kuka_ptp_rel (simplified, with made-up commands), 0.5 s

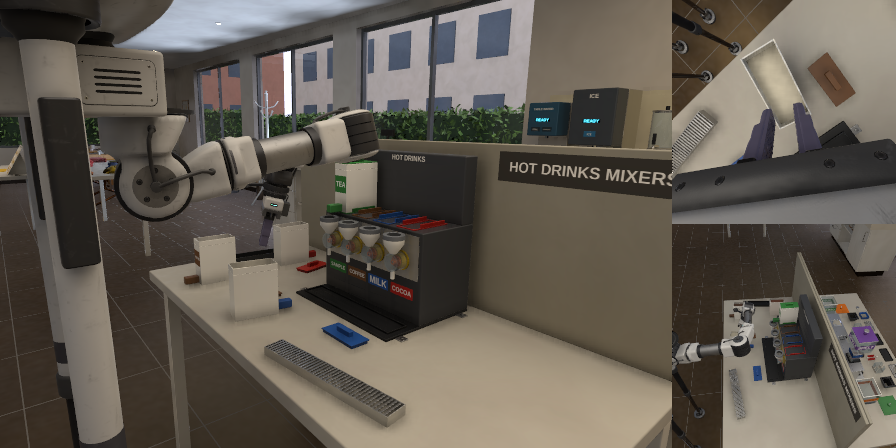R joints 12 101 -99 100 114 -74 -70, 596 339 946, -23 11 -97, 44 90 -1, 23. Torso joints 681. Base. Camera 58 -710 1246, 58 78 -21, 80 -60 0

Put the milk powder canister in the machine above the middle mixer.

PTP_REL {A1 -2.60, A2 -3.16, A3 -1.94, A4 -1.30, A5 -2.37, A6 -1.38, A7 -11.37}
GRIP(80.0)
